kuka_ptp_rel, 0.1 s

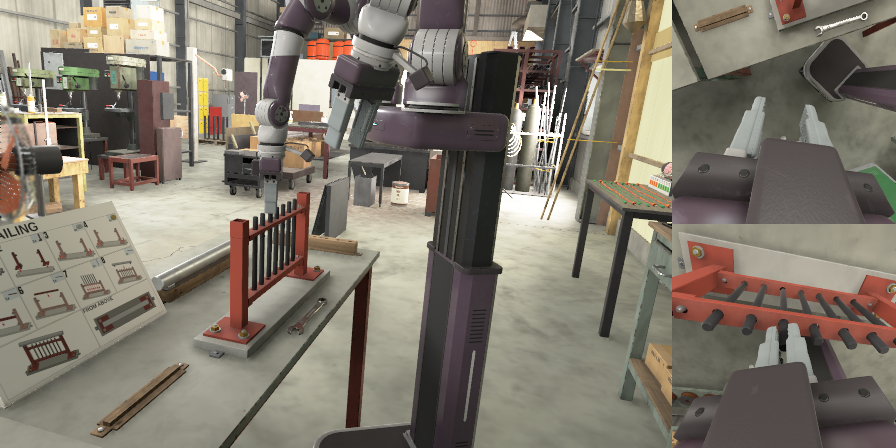R joints -31 40 38 88 1 14 40, 372 -2 270, 0 0 -100, -17 -98 0, 11. L joints 55 2 44 95 25 50 -131, 297 402 472, 18 -30 -94, -85 -52 1, 42. Torso joints 964. Base. Camera 490 1166 527, -23 -94 -24, -97 22 5

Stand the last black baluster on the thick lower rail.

R: PTP_REL {A1 0.00, A2 0.39, A3 0.06, A4 -0.28, A5 0.03, A6 -0.17, A7 -0.03}
R: GRIP(0.1)
